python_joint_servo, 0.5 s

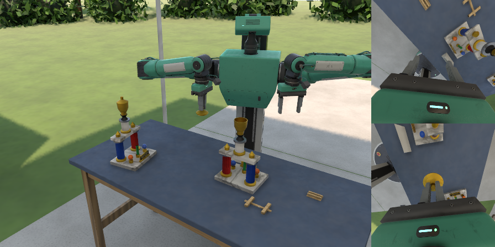R joints 102 39 -82 108 -76 102 -2, 527 -153 318, 0 0 -100, 95 -30 0, 13. L joints 118 51 -99 113 111 -95 84, 502 234 332, 0 -1 -100, 39 -92 1, 72. Torso joints 537. Base. Camera 1863 218 869, -86 -29 -42, -31 95 -3
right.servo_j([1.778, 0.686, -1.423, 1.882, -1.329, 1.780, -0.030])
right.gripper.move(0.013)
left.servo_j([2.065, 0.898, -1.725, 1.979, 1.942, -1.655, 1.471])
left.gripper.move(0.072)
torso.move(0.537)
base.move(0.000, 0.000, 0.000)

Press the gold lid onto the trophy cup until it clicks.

right.servo_j([1.899, 0.413, -1.475, 1.579, -1.269, 1.787, -0.034])
right.gripper.move(0.000)
left.servo_j([2.019, 1.111, -1.777, 2.142, 1.843, -1.625, 1.415])
